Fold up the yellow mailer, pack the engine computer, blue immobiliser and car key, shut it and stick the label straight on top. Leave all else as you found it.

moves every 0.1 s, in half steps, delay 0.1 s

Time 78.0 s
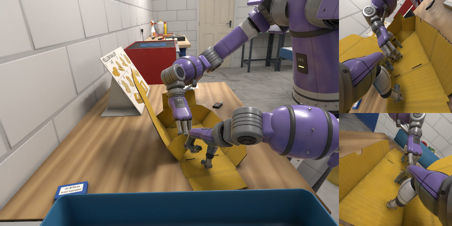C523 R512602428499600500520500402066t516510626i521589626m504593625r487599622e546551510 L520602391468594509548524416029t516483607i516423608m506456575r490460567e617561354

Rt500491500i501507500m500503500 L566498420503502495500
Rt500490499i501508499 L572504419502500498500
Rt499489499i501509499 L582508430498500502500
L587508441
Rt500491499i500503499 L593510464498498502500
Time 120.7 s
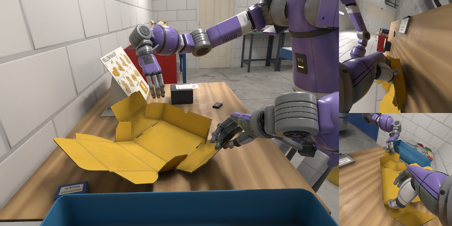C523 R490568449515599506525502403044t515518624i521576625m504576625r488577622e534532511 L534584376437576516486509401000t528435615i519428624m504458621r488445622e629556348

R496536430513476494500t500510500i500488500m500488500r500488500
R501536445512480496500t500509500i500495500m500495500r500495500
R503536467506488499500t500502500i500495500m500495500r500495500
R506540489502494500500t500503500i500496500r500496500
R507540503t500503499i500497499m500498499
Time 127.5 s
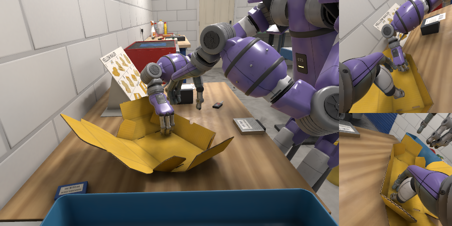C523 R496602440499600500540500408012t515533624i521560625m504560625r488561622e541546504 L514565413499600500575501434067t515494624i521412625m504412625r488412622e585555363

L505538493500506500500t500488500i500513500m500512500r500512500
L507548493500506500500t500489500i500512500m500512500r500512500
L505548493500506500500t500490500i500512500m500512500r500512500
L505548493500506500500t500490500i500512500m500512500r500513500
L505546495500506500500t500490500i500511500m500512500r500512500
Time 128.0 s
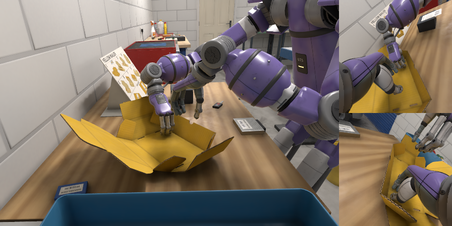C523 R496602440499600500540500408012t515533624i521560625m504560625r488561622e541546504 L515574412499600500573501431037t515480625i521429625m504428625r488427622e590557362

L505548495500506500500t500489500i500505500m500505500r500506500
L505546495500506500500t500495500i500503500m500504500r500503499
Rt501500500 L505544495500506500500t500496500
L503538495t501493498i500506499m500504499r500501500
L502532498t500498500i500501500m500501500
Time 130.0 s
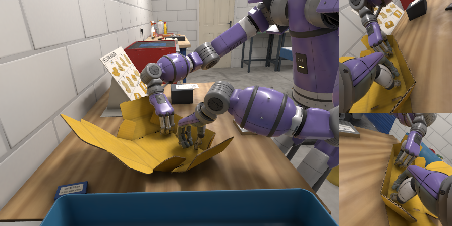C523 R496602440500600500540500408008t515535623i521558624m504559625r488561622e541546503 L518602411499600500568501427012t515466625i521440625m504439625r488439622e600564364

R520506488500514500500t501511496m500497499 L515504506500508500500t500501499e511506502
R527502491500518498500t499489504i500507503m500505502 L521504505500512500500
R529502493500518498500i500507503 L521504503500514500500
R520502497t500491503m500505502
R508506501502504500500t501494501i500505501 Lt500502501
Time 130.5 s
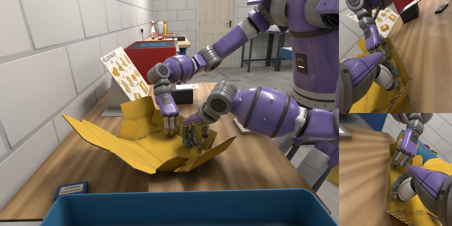C523 R501602438500600499529500404006t514538623i521557625m504559625r488561622e545550509 L521602412499600500562501422013t515467624i521439626m504439625r488439622e602564363

R502506502t501495501i500504501m500499500 Lt501495499i500504499m500502499
Rm500499500 Lt501488496i500508497m500504498
Lt502484495i499510497m500505498
R500506502t502495501i501504501 Lt500505502i500497501m500498501
Lt499510504
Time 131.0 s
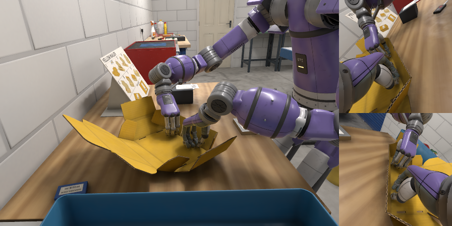C523 R502602438499600500528500404010t514535624i521559625m504560625r488561622e545550510 L522603412499600500562501421000t516457621i521446623m504443624r488439622e602564363

R500500500500500500500m500501500
Ri500504501 L500502500t499506501i500495501
Lt499506501
Rt502498501i499500500 Lt499506501
hold
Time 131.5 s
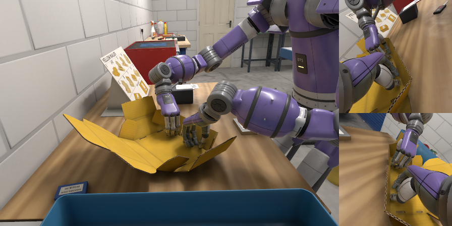C523 R502602438499600500528500404015t515532625i521563626m504561625r488561622e546550510 L522602412499600501562501421011t515465624i521439625m504440625r488439622e602564363

Ri500499500 Lt500505501
R511504504500506500500 L506504499500504500500
R524506508502512498500t501499500i500498500 L512504498500512498500
R534506511502516498500 L518504499498516498500i501499500
R536506510500516498500t502500500 L518504499498516498500t500504501i501500500
R536506512500518500500t502501500i500499499 L518504499500516498500
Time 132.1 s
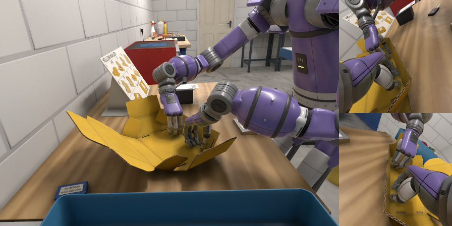C523 R505602439500600500521500402015t515531625i521561626m504561625r488561622e548552514 L524602412500600500556500417014t515467624i521438625m504440625r488439622e602563362

R536506510500518500500t502502500 L518504499500516500500
R538506510500518500500t502502500 L518504499500516500500i500501500
R540506508500518498500t503502500 L518504501500518498500t499502501
R540506508500518498500 L516504501500518498500
R538506508500518498500t504502500 L514504500500516500500
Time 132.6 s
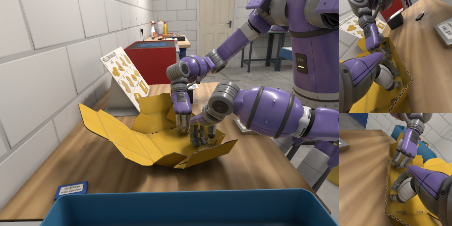C523 R515602441499600500505500400013t513532625i521560625m504561625r488561622e555556523 L528602412500600500544500410014t515469625i521439625m504440625r488439622e602562360

R538506508500518498500 L516504499502516500500t500500501
R539506506500518498500t505503499 L516504499502516500500
R539506506500516498500 L518506501500514500500t500499500i500500501
R539506506500514498500t506502499 L521506503500510500500
R539506506500510500500t506502500i500501501 L527506506500506498500t502499499
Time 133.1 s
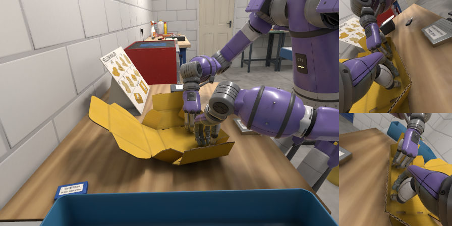C523 R524602443500600501489501401013t514533624i521560625m504561625r488561622e562558530 L532602412499600500531500405014t513469626i521440626m504440625r488439622e603561358

R539504506 L532506507t503498499
R529504505t505503500 L525506506i500499499
R513506504500500498500 L513504504t502498500
R502506502 Li500498500
Ri501502500 L502504502
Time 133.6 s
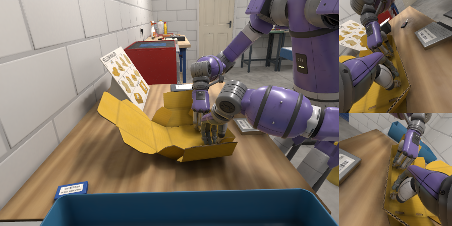C523 R531602444500600500485500401011t516535624i521559625m504561625r488561622e567559533 L537602413500600499529499404012t515467624i521440625m504440625r488439622e606561357

R500500500500500500500t502500500
Lt502498499
hold
Rt500499500i499500500
Ri499499500
Rt499492500i500505500m500506500r500506500 Lt499501500
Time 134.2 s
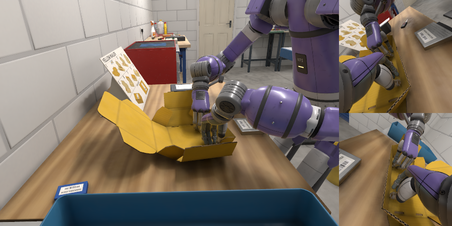C523 R531602444500600500485500401011t518535624i521561625m504561625r488561622e567559533 L537602413500600499529499404011t516465624i521440625m504440625r488439622e606561357

Rt498485500i500511500m500511500r500511500 L500506500
R496484501t498480499i500514500m500513500r500514500
R492456499t499482499r500509500 L500508500
R480434501500498498500t500492500 Lt499501501i501499501
R468430505501496496500t500502501i500501500 L500510500
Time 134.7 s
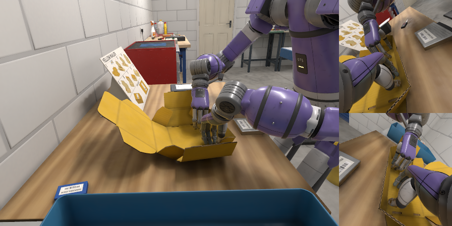C523 R530598444500600500485500401044t515515623i521574625m504574625r488575622e565558533 L537602413500600500529500404011t516466624i521440625m504440625r488439622e606561357

R454440514501488494500t500505501
R435448523500480490500 Lt498501500
R422456531502474486500t500502500 Lt497502500i500498500
R415460535501472484500
R414468531499474484500
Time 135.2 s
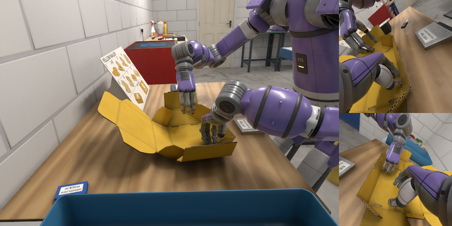C523 R517583449507600501499501400043t515517624i521575625m504575625r488576622e553550531 L537602413500600500529500404011t516466624i521441625m504440625r488439622e606561357

R415476524500478486500 Lt497502501i500497501
R419494513500484490500
R423516503501492496500
R442524495 Lt496503501
R471516497
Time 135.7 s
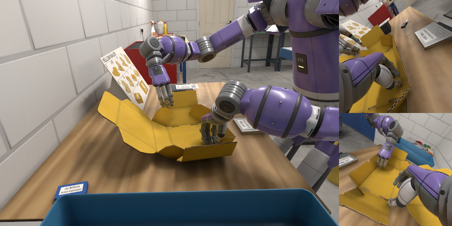C523 R496579454518598503516500401043t515518624i521575625m504575625r488576622e540540517 L537602413500600499529499404011t516466624i521440625m504439625r488439622e606561357

R492506499500500502500
hold
Lt496504500
R498502502494496499500t500505500i500495500m500495500r500495500
R499502504483490497500
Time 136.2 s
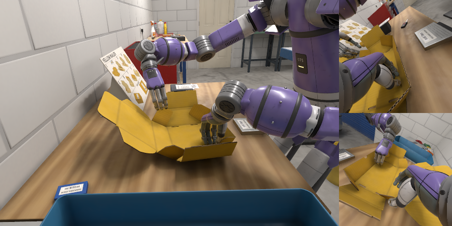C523 R493580454517598503517500401043t515518624i521575625m504575625r488576622e539539514 L537602413500600499529499404011t516466625i521440625m504439625r488439622e606561357

R499502506475484496500t500505500i500495500m500495500r500495500 Lt495504500i500497501
R499502506471482495500t500504500i500495500m500495500r500495500
R497506507473484496500t500504500i500495500m500495500r500495500
R497514505481488497500t500504500i500495500m500495500r500495500 Li501496501
R498524502489492498500t500504500i500495500m500495500r500495500 Lt498502501
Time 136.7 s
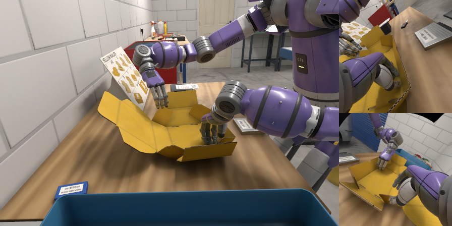C523 R493581455521596484529479407027t515525624i521567625m504567625r488567622e539540512 L537602413500600500529500404013t513468624i521441625m504439625r488439622e606561357

R500532500t499504500i500495500m500495500r500495500
R500536502t499505500i500495500m500495500r500495500 Lt499501501
R500538500t500505500i500495500m500495500r500495500 Lt500502501
R498530500t500505500i500495500m500495500r500495500
R498516500500500500500t500505500i500495500m500495500r500495500 Lt501502501
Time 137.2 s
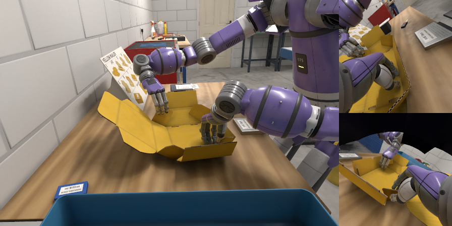C523 R493589455523595481532474409013t515531624i521559626m504559625r488559622e539541508 L537602413500600499529499404013t513467625i521439625m504439625r488439622e606561357

Rt500505500i500494500m500495500r500495500 Li500497501
Rt500505500i500494500m500495500r500495500 Lt502501500
Rt500505500
Rt501508497i500494497m500497498r500495500
Rt503526488i499486493m501493495r500496498 Lt503501500
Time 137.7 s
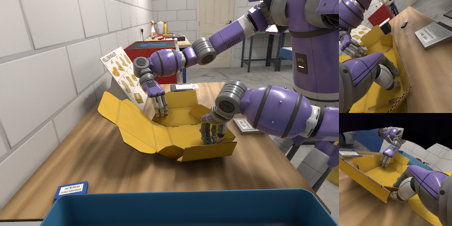C523 R493591455523595480532474409001t515537625i521552626m504552626r488552622e539541507 L537602413500600499528499404013t513468624i521439626m504439625r488439622e606561357

Rt506540477i498478488m501489493r501493497 Li499498500
Rt507543473i497475486m501488493r502492496 Lt504500500
Rm500487493 L502512498500500500500t504500501
Rt506541474i497474485
L502512500t503500501
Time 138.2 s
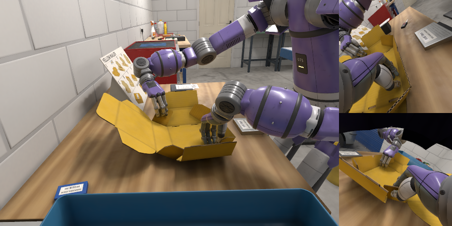C523 R493591455523595481532474409000t516540624i521551625m508551625r488551622e539541507 L537602413500600500528500404014t514468624i521439625m504439625r488439622e606561357

hold
Li500500501
hold
R504500499501502508500 Li501500500
R512498498506506521500 Li501500500
R522498496509510531500
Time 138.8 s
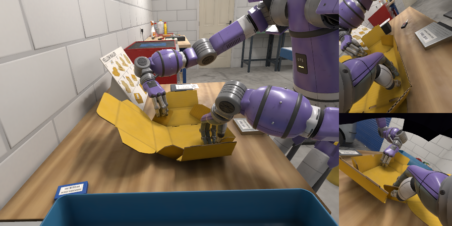C523 R493591455519596481532476408000t516540624i522551625m508551625r488550622e539542508 L537602413500600500528500404013t516467625i521439626m504439625r488439622e606561357

R526498496510512533500i497474486m497486492
R527500493508514535500 Lt502500500
R527502493506514536500 Li500501500
R525504494506514536500i497473485m501489494e539514554
R523506494506516536500
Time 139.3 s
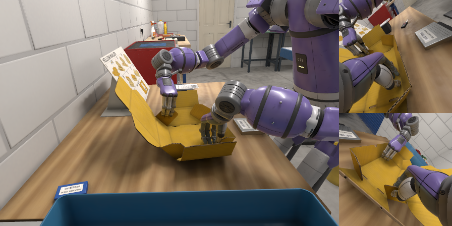C523 R499591454486598489526493404000t515540624i521551626m503551625r488550622e551550526 L537602413499600500528500404013t516467625i521439626m504439625r488439622e606561357

R523508494506516534500 Lt501500500
R525510494503516532500 Lt501500499
R525512494502514534500
R524512496499510533500
R520514499497506531500 Lt501499500
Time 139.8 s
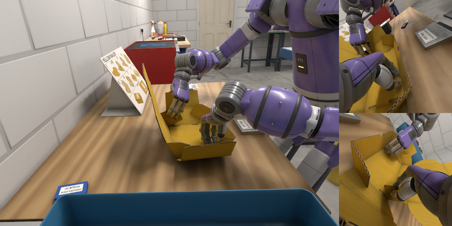C523 R504593452456590497513503401000t515540624i521552626m502551625r488550622e562554536 L537602413500600500528500404013t516468624i521440625m504439625r488439622e606561357

R518516501497504531500
R519518503497502531500
R519520503495500529500 Lt500499500
R514518502496500525500
R508514501 Lt500498500
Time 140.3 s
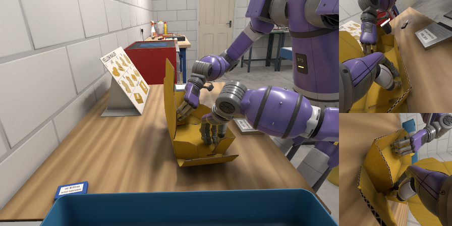C523 R508595453433574495510502401000t515540624i521552626m502550624r488549621e574559541 L537602413500600500528500404013t516467624i521440625m504439625r488439622e606561357

R504512499501500504500
R500510500 Li499499499
R500512502 Lt499499500
hold
Li500500501
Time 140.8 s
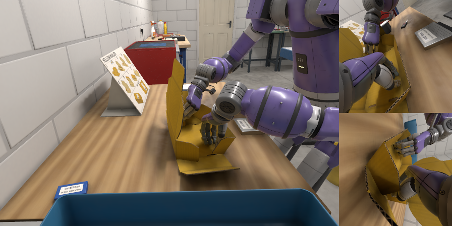C523 R509596452430571495510502401000t515540624i521552626m502550624r488549621e578560541 L537602413500600500529500404012t515466624i520440625m504439625r488439622e606561357

hold
Lt499500501
L498496498t499500501i501500500
R498510500 L489458498
R498512500 L480420499499500504500t500501500
R498514502 L476410500496500511500
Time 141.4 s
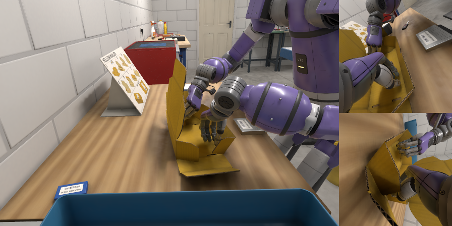C523 R509597452430571495510503401000t515540624i521552626m502550624r488549621e578561541 L536599413500600500528500404011t515466625i521440625m504439625r488439622e605560356

L474418500495498519500
R496514503i497472484r500495497 L470426501492496526500
L466430504489496532500
L466436506489496534500
L468436505489496534500
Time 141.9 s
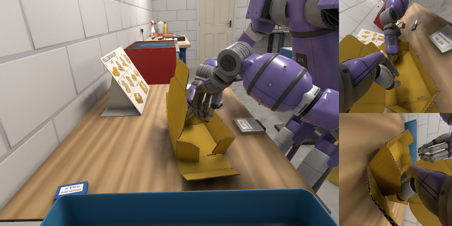C523 R509597452429571494510502401000t515540623i521552626m502550624r487548620e578561541 L527576413478597492531499405012t515466625i521440625m504439625r488439622e598556354

L466436504489496532500
L460446501490498528500
Rt505541475r501496498 L451466498493498519500
L444482495
L438492492
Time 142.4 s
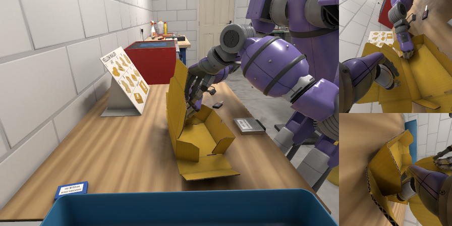C523 R509597452429571494510502401000t515540623i521552626m502550624r487548620e578561541 L518563413457589484533500406012t515466625i521440625m504439625r488439622e592553354

R496512503 L434494491500500502500
L434496491
L457502487504502499500
L516516473510506498500
Ri498471483r501497499 L564530459518508499500r499499500e586520459
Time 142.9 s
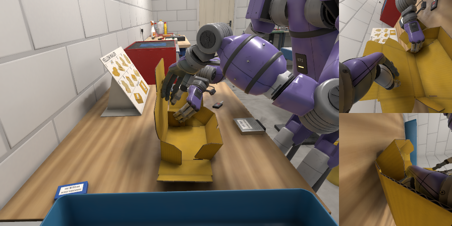C523 R509597452429571494510502401000t515540623i521552626m502550624r487548620e578561541 L503562411456589486532502405012t515466625i521440625m504439625r488439622e584550358

L581536452520508497500
L572540447522510496500
L548548437522510496500
L526556425522508496500r501501500
L512560415522508496500
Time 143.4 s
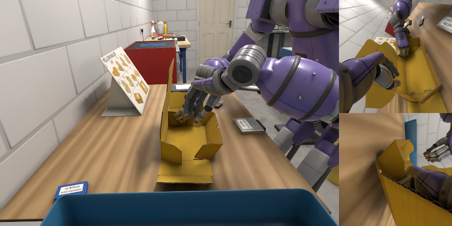C523 R509597452429571494510502401000t515540623i520552626m502550624r488549621e578561541 L520572397458590507525519405012t515466625i521440625m504439625r487439622e608552347

L506562424520508497500
L502570449514506498500
L499572480508502499500
L499570504
L496552525
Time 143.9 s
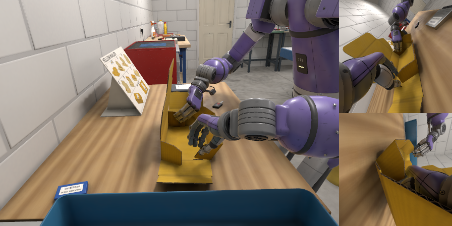C523 R509597452429571495510502401000t515540623i520552626m502550624r488549621e578561541 L521588384460589521521531407012t515466625i521440625m504439625r488440622e615555347

L492526540
L492508548
L493502554
L493492542
L496470515
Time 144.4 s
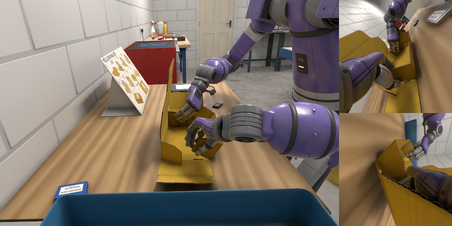C523 R509597452429571495510502401000t515540623i520552626m502550624r488549621e578561541 L520595395460589521521531407012t515467625i521440625m504439625r488440622e613559352

L500450490
L503442479
L503450481
Rt505540475i498470482m503489495 L500472490
hold
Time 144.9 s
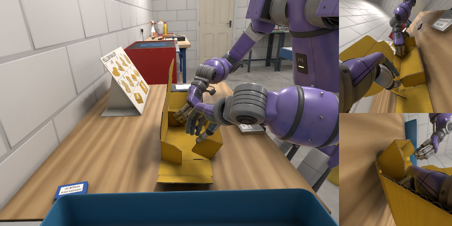C523 R509597452429571495510502401000t515540623i520552626m502550624r488549621e578561541 L520583393460589520521531407012t515467625i521440625m504439625r488440622e613556349

Rm502490495
Rm499492496
hold
hold
Rm501490495
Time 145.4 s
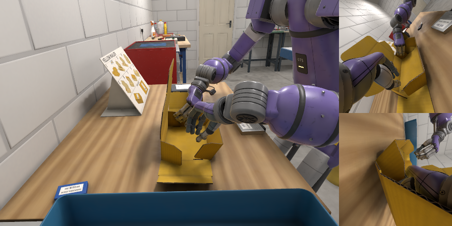C523 R509597452429571495510502401000t515540623i521552626m503550625r488549621e578561541 L520582393460589521521531407012t515467625i521440625m504439625r488440622e613555348

R498512502 L483502485500508500500
R498514502 L453502451500520500500
R498516502 L436508434500528500500
L441524441500526500500
R498518502 L462544468500516500500
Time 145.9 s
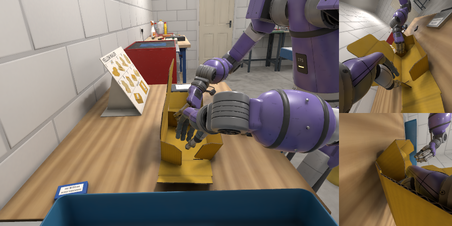C523 R509597452429570494510502401000t515540623i521552626m503550625r488549621e578561541 L512583385463589525509531405012t515467625i521440625m504439625r488440622e601553350

R498520502 L483558495
L495556519498502498500
R498520502 L500534538
L503512552
L502510560i500498501
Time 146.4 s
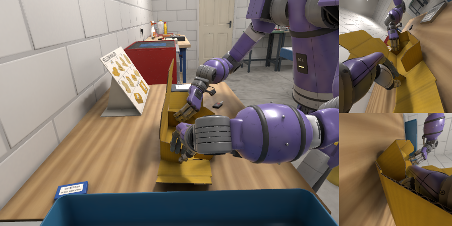C523 R509597452429570494510502401000t514540623i521552626m503550625r488549621e578561541 L508594386465589528502531405011t515467625i521441625m504441624r488440622e593554355

L498494549
L498462523m499494503
Rt507541474i498473485m502489493r501496498 L498430502498498500500
L502418502496496501500m500498501
L508424525492494503500m500501500
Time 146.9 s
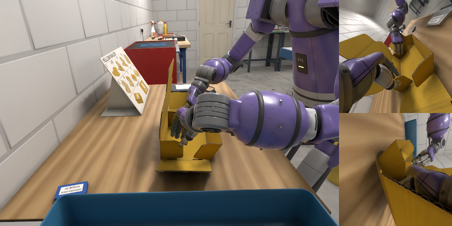C523 R509597452429570494510502401000t514540623i520552626m502550625r488549621e578561541 L508586393465589527502530405013t515467625i521439626m504439626r488440622e595555355

L513432555485490507500
L519438576481488507500
L520440582479486508500
L516448586481486507500
L513460593483486505500
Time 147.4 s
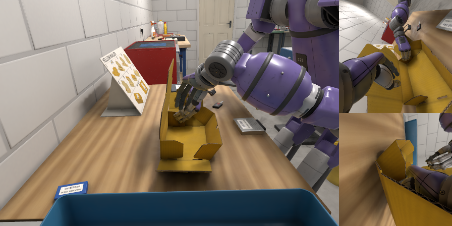C523 R509597452429570494510502401000t514540623i521552626m502550624r488548621e578561541 L512568406458590511510516402012t515467625i521439626m504440626r488440622e595552352

L509476600485486505500
L505490601486488502500
L498498600488488502500
L489500589490490502500
L474502565494492501500
